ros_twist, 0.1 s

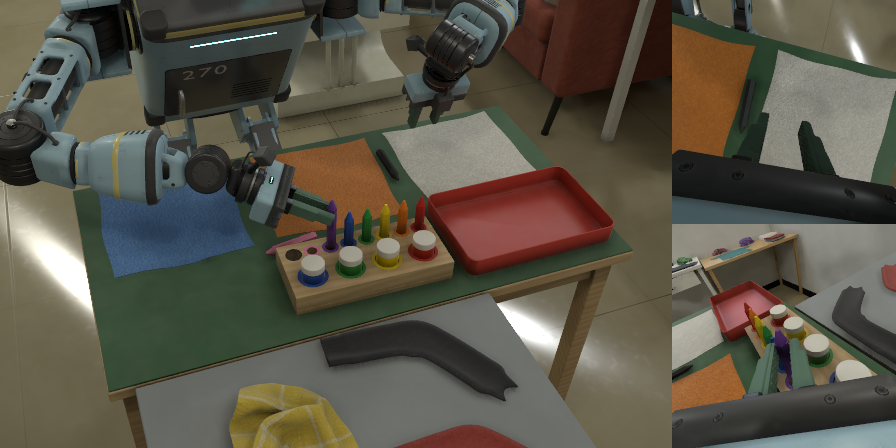R 596 39 877, 44 83 -34, 89 -46 0, 15. L 387 316 870, -34 0 -94, 0 100 -1, 37. Base. Camera 1518 -304 1731, -70 27 -67, 35 94 1

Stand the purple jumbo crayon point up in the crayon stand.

right_twist: {linear: {x: -0.006, y: -0.003, z: -0.010}, angular: {x: 0.00, y: 0.00, z: 0.00}}
right_gripper: {position: 0.010}
left_twist: {linear: {x: 0.000, y: 0.000, z: 0.000}, angular: {x: 0.00, y: 0.00, z: 0.00}}
left_gripper: {position: 0.037}
cmd_vel: {linear: {x: 0.000, y: 0.000}, angular: {z: 0.00}}
